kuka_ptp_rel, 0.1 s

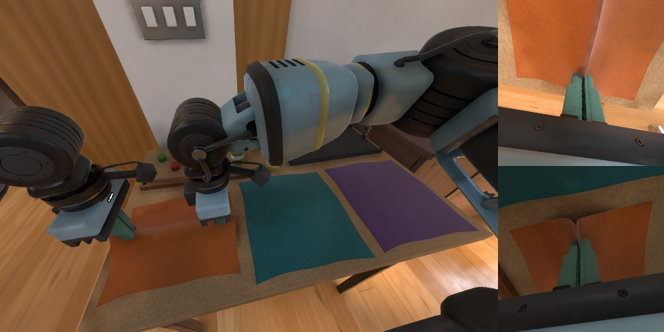R joints 146 12 -100 105 -74 79 -1, 446 9 45, 0 0 -100, -100 -1 0, 2. L joints 136 47 -89 122 98 -94 -15, 449 190 49, 0 1 -100, -100 0 0, 2. Torso joints 224. Base. Head -11 43. Camera 251 -17 368, 72 -15 -68, -20 -98 0

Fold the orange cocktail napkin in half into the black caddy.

R: PTP_REL {A1 0.62, A2 0.07, A3 0.74, A4 -0.37, A5 0.83, A6 0.84, A7 -0.30}
R: GRIP(0.0)
L: PTP_REL {A1 0.76, A2 -0.10, A3 0.79, A4 -0.38, A5 1.13, A6 -0.90, A7 -0.09}
L: GRIP(0.0)
